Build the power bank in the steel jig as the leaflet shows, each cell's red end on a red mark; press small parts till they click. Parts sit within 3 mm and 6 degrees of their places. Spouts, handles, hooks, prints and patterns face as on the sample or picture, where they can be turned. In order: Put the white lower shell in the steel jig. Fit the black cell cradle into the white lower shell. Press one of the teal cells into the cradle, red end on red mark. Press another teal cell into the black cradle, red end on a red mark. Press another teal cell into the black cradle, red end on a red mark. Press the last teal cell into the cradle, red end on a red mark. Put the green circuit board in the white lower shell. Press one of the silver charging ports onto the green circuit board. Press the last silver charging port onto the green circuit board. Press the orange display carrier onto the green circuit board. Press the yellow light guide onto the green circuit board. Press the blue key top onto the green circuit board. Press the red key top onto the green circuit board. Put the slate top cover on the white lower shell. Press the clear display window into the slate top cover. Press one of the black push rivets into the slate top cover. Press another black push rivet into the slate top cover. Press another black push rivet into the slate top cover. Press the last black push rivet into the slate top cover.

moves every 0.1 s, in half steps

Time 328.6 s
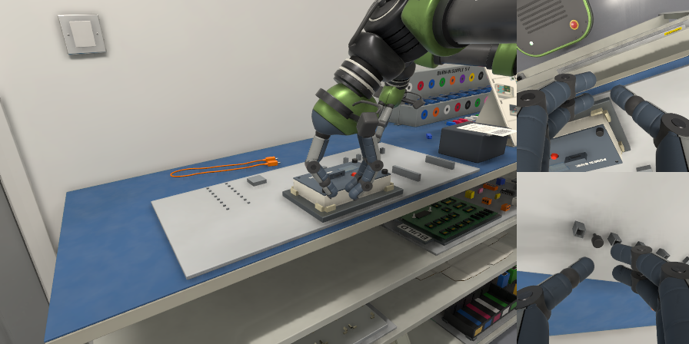C520 R576560467466594493450476417016t500483645i512516647m488516647e644503391 L526549362500600500400500498014t500516645i512485647m488485646e569486280

hold
R501508498500498500500
R501516498
R501526496500496500500
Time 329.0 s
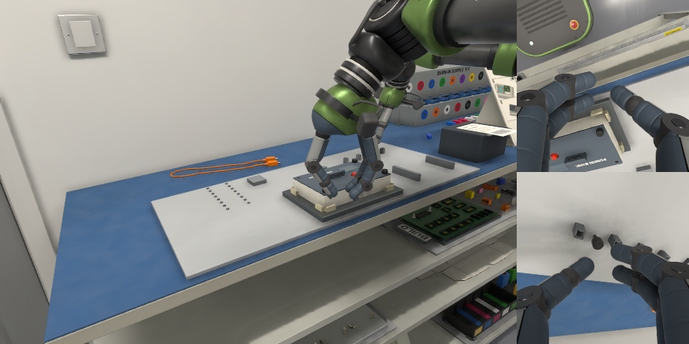C520 R576561467466594493450476417016t500483645i512516647m488516647e644503391 L526549362500600500400500498014t500516645i512485647m488485646e569486280

R500530497
R500530497
R501526498
R501516498
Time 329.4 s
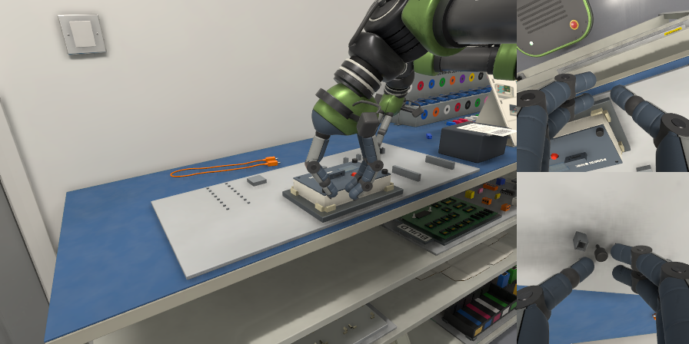C520 R576566466466594493452476416016t500483645i512516647m488516647e644503391 L526549362500600500400500498014t500516645i512485647m488485646e569486280

hold
hold
Rt500504500i500495500m500496500
Rt500505500i500494500m500495500
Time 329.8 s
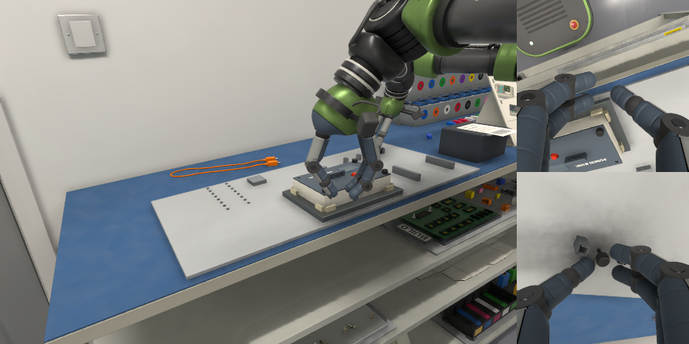C520 R576567466466594493451476416013t500485645i512514647m488515647e644503391 L526549362500600500400500498014t500516645i512485647m488485646e569486280

Rt500505500i500494499m500495500
Rt500505500i500494499m500495500
Rt500500499i500499500m500495500
Rt500499500m500495500
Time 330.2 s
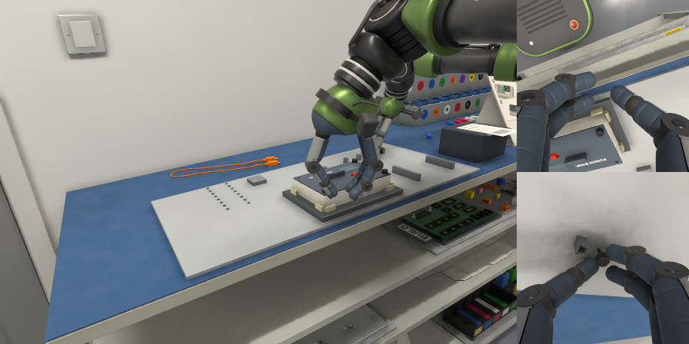C520 R576567466466594493451476416006t500487646i512511647m488509647e644503391 L526549362500600500400500498014t500516645i512485647m488485646e569486280

Ri500499499m500495500
Rt500504499i500496499m500499499
Rt500508497i500494498m500498498
Rt500511496i500492497m500496497
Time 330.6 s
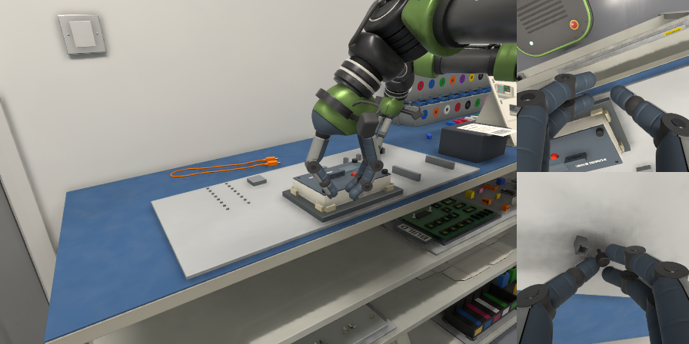C520 R576567466466594493451476416002t500489645i512511647m488505645e644503391 L526549362500600500400500498014t500516645i512485647m488485646e569486280

Rt500509497
Rt500507497i500491496
Ri500490496m500499500
Rt500505498i500489496
hold
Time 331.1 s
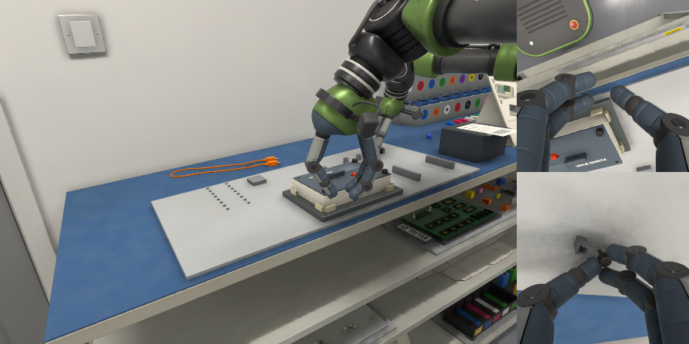C520 R576567466466594493451476416000t500490644i512512647m488502644e644503391 L526549362500600500400500498014t500516645i512485647m488485646e569486280

hold
R500486500
R500470500
R501452498
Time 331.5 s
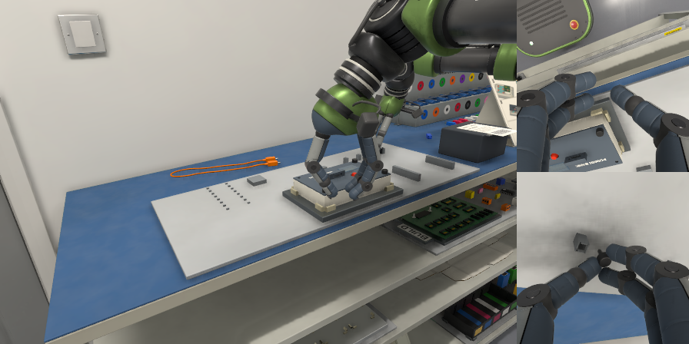C520 R576566466466594493451476416000t500490645i512512647m488502644e644503391 L526549362500600500400500498014t500516645i512485647m488485646e569486280

R499442494
R485438482500498500500
R467442467500494500500
R442458443498490499500
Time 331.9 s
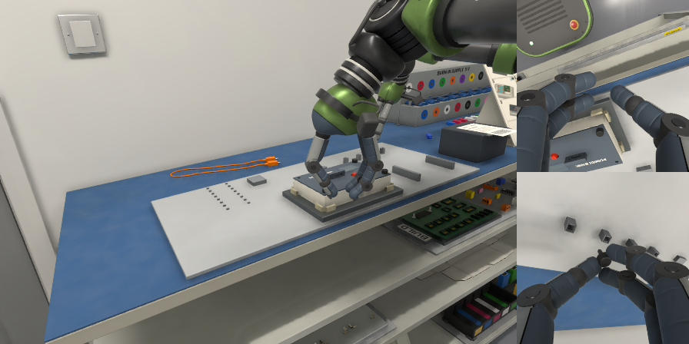C520 R574556464466594493452476415000t500490645i512512647m488502644e644503391 L526549362500600500400500498014t500516645i512485647m488485646e569486280

R423474424497486498500
R409488410497486498500
R403492405496484499500
R401494401496484499500
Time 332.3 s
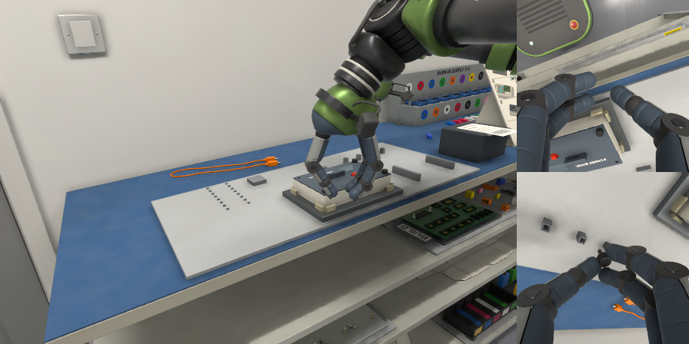C520 R562552453468594490458476413000t500490645i512512647m488502644e640502391 L526549362499600500400499498014t500516645i512485647m488485646e569486280

R401494401496484499500
R401494401496484499500
R402494402496484499500
R402494402496484499500
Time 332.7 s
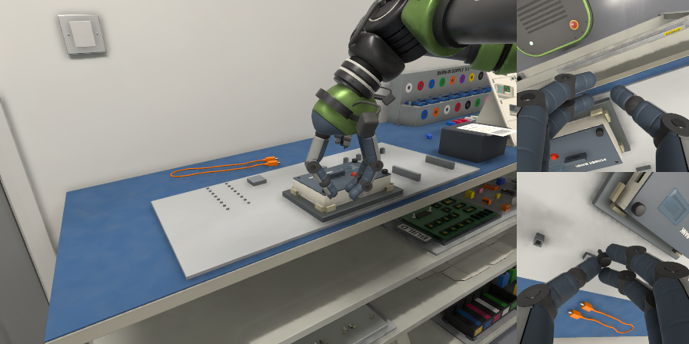C520 R544552435470594484466474409000t500490645i512512647m488502644e633501392 L526549362499600500400499498014t500516645i512485647m488485646e569486280

R402494402496484499500
R402494402494484501500
R402494402494484501500
R406498407494484501500
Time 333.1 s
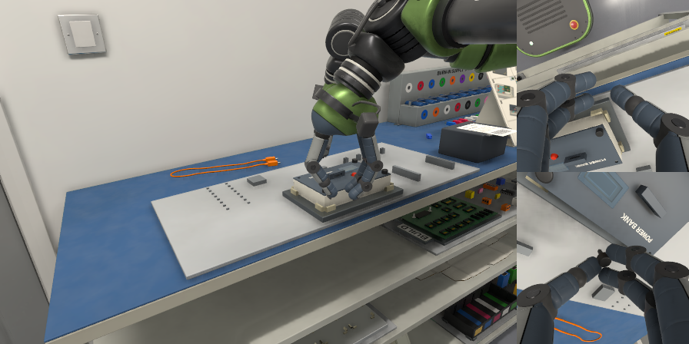C520 R528551419472594479474472407000t500490645i512512647m488502644e622498391 L526549362500600500400500498014t500516645i512485647m488485646e569486280

R413504415497484500500
R434514434497488500500
R457520453
R478518475
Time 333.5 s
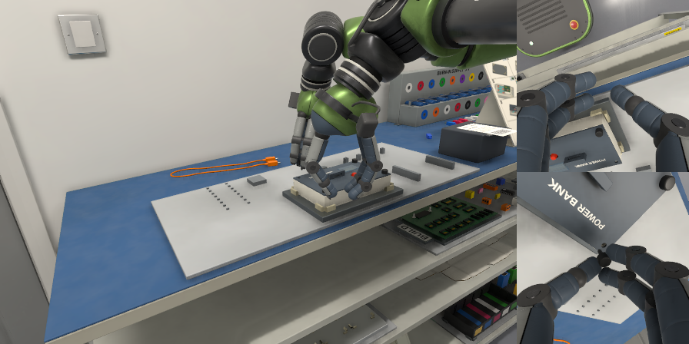C520 R515553407474594476481471406000t500490645i512512647m488502644e612494390 L526549362500600500400500498014t500516645i512485647m488485646e569486280

R492508490499498502500
hold
hold
Rt500505498i500489495
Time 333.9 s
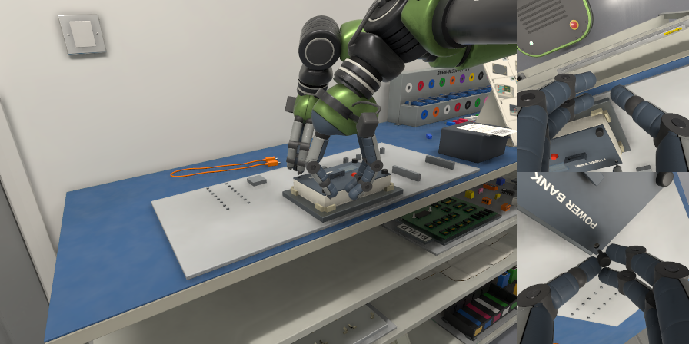C520 R514554406474593475482470406000t500490645i512512647m488502644e611494389 L526549362500600500400500498014t500516645i512485647m488485646e569486280

hold
hold
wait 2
R504498501
hold
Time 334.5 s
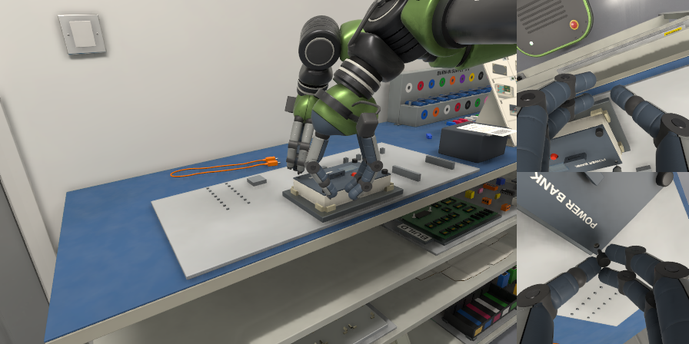C520 R514554406474593475482470406000t500490645i512511647m488502644e611494389 L526549362500600500400500498014t500516645i512485647m488485646e569486280

hold
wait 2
R502502497503500500500
R502508497504502501500
R502512497
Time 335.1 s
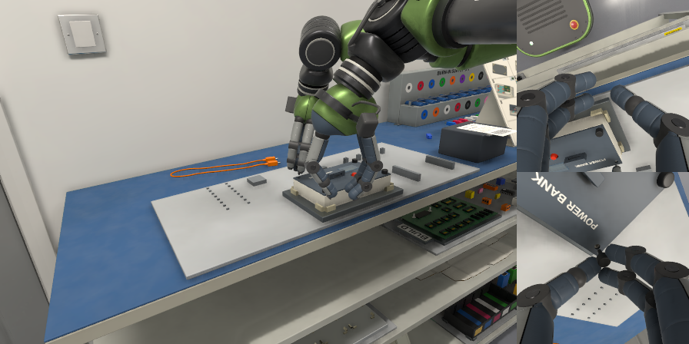C520 R514554406474594476482471406000t500490645i512511647m488502644e611494389 L526549362500600500400500498014t500516645i512485647m488485646e569486280

R503514500
R503512500
R503512500
hold
